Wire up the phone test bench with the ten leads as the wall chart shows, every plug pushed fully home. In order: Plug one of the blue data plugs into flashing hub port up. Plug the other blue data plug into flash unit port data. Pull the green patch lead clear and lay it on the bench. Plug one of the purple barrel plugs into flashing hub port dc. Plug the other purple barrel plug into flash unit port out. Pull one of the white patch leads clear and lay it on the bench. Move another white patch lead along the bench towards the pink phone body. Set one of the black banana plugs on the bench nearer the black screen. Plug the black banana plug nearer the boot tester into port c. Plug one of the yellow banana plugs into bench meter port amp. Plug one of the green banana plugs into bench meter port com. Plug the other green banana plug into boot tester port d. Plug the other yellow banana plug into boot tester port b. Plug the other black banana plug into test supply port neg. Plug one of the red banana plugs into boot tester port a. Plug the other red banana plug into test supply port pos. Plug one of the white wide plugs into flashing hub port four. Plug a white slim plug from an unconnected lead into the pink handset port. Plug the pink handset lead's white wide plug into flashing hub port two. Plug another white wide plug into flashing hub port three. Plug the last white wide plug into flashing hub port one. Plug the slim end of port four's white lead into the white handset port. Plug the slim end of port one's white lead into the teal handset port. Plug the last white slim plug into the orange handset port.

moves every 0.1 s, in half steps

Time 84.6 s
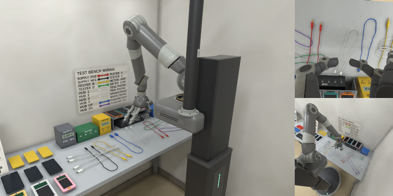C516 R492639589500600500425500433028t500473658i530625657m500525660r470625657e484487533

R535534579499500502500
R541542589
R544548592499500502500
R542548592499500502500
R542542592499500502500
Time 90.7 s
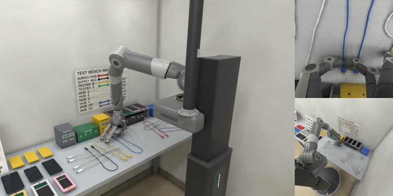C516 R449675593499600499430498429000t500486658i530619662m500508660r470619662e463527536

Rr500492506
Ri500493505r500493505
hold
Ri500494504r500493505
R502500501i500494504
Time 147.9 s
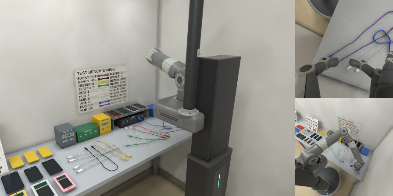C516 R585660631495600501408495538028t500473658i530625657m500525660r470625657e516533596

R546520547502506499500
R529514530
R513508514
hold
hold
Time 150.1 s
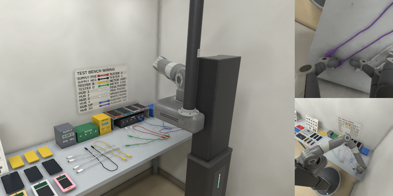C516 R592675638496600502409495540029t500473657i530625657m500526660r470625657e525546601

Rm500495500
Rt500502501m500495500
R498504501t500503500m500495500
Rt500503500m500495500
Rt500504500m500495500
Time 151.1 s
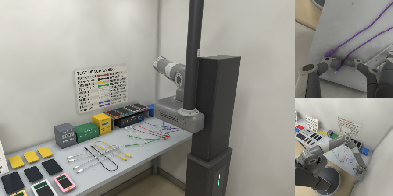C516 R592675638496600502408495540006t500481657i530625657m500511660r470625657e525546601

Rt500504501m500495500
Rt500504500m500495499
Rt500504500m500495499
Rt500500499m500498499
Rt500502499i500498501m500495497r500498501
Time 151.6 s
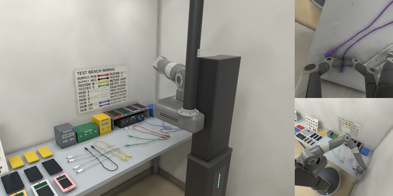C516 R592675638496600502409495540000t500485658i530625657m500506661r470625657e526546601

Rt500503499i500495504m500494497r500495504
Ri500494505r500493506
Ri500492506r500492506
R498502499i500492506r500492506
R498496499i500492506r500492506
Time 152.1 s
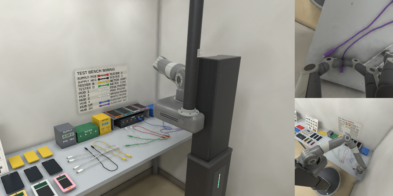C516 R592675638495600502408495540000t500485658i530615665m500505661r470618663e526546601

R500488500i500493504r500492505e494500498
R502480501i500495503r500492505
R500472500i500496502r500494504
R500468500i500497502m500495497r500496503
R500468500i500498501
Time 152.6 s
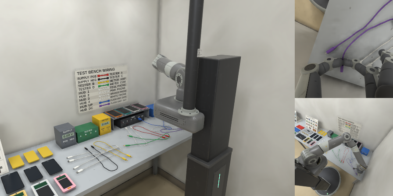C516 R592669638495600502409495540000t500485658i530607670m500505661r470608670e524542600

R500472500r500499501
R501480498i500501500
R500490500r500501499
hold
hold
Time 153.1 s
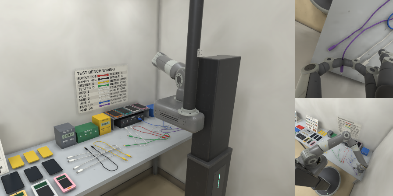C516 R592665638495600502408495540000t500485658i530608670m500506661r470607670e523539600

hold
R498484493500498500500m500494497
R497466487500496500500i500498501r500498501
R497444481500490500500i500497501r500497502
R494424476501484498500t500504498m500494496
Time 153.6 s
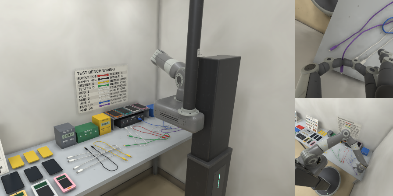C516 R591657635495600502407495536000t500485658i530605671m500505661r470606670e521533598

R489406470501480498500e462436470
R482398464500476500500i500502499r500501500e460436465
R472398464500474500500i500503499r500503498e458430456
R463398466499474498500i500504498r500504498e454428447
R453402465499476498500i500504498r500504497e450432439
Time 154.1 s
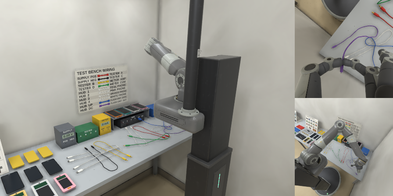C516 R586633627496600503401496517000t500485658i530607670m500505661r470607670e509514587

R446406468498476499500i500504497r500504497e447434433
R442412470498474499500r500503498e450442429
R437422473500476500500i500503498r500503498e451450425
R426452483500478500500e454468432
R419486495499480498500
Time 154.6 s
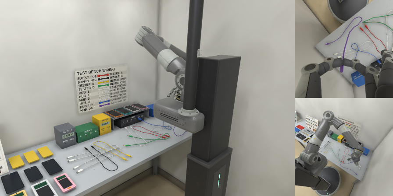C516 R568608619496600503400497491000t500485658i530613666m500505661r470612667e495499567

R413522510499478498500
R410548520500476500500
R409560524500476500500i500499501
R409564524502474501500i500498501r500498501
R412570523502474501500e465544491
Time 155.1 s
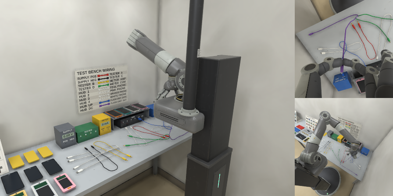C516 R543621624497600502405498469000t500485658i530612667m500505661r470612667e484505559

R422578521502474501500r500499501e468552498
R439590519502474501500i500501500r500501500e477558510
R454598519502476501500i500501499r500501499e483564518
R463598522504476501500i500501499r500501499e490568524
R469590525504478501500e494564523
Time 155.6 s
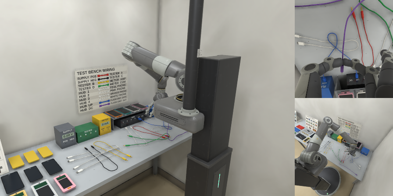C516 R527644629498600502414499449000t500485658i530612667m500505661r470611667e478523562

R460564533504480501500e497550518
R448538540502480501500e494538507
R441534545502482501500e496538507
R440542548502482501500i500501500e499546512
R445544554502486501500
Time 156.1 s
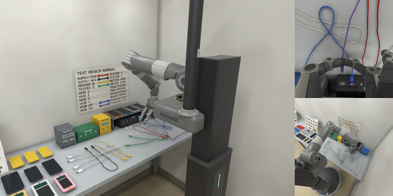C516 R512660641497600503427500431000t500485658i530613666m500505661r470612666e477536566

R449540553501492502500
R458530541501496502500
R474516528i500500499
R488506515
Ri500499500
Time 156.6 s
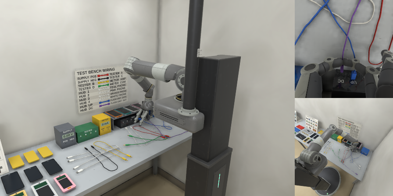C516 R502668651496600503430500428000t500485658i530613666m500505661r470612666e479544570

R500498500502500501500i500497502r500498502
Ri500495503r500496503
R499500502i500495504r500494504
R496500507i500496503
R491500512i500497502
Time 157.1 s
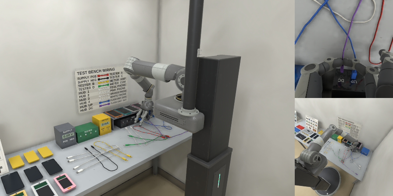C516 R502668652496600504430500428000t500485658i530608669m500505661r470607670e479544570

R491502512
R492504508
R494504507r500499500
R495504505
R495504503
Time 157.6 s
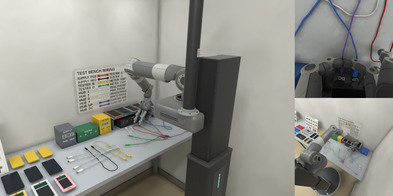C516 R500669654496600504430500429000t500485658i530606671m500505661r470605671e480546572

R495504503
R495502505502500501500
R494500507i500501499r500501500
R492496506i500502499r500503499
R491490504i500504498r500504498
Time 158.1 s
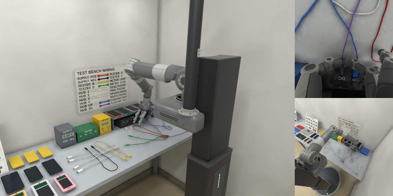C516 R499669655496600504430500428000t500485658i530607670m500505661r470607670e480547572

R489488503i500504498r500504498
R488490505i500504498r500503498
R491494504i500503498r500503498
Rr500502498
Ri500502498
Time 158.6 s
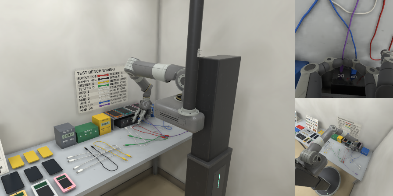C516 R499667654496600504430500429000t500485658i530612667m500505661r470612667e480545571

Ri500501499
Rr500501499
R497498503
R500500500
R503500495
R508500492
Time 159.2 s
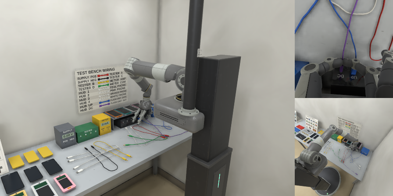C516 R499667654496600504430500429000t500485658i530613666m500505661r470613666e479545571

R511500488
R514500487i500499500r500499501
R508498492i500497502r500497502
Ri500496503r500495503
Ri500495503r500495503
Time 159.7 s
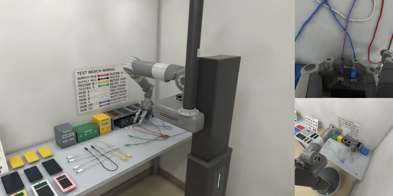C516 R501667651496600504430500428000t500485658i530611667m500505661r470611667e479544570

Ri500496503r500496503
R499500502i500497502r500497502
R499502504498500499500
R500502506
R498504508
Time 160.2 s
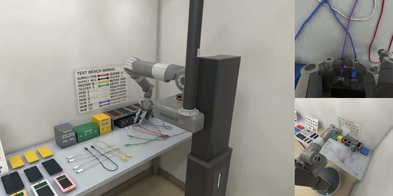C516 R501668652496600504430500429000t500485658i530607670m500505661r470606670e479544571

R494504509i500499500
R494506507
R495506505
R495504505
R495502505
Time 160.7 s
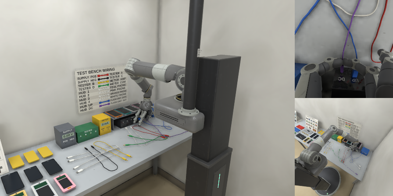C516 R500669654497600503430500428000t500485658i530605670m500505661r470606670e480546572

R492502506i500501500r500501500
R492500506i500503499r500502499
R490494508i500504498r500503498
R486488507i500504498r500504498
R486488507i500503498r500504497
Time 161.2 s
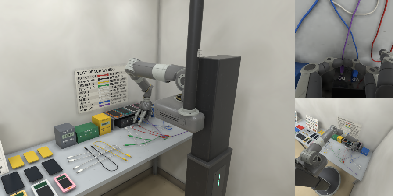C516 R499668655497600503430500429000t500485658i530610668m500505661r470610669e480546572

R488490505i500503498r500503498
Ri500502498r500502498
hold
hold
R495498503i500501499r500501499
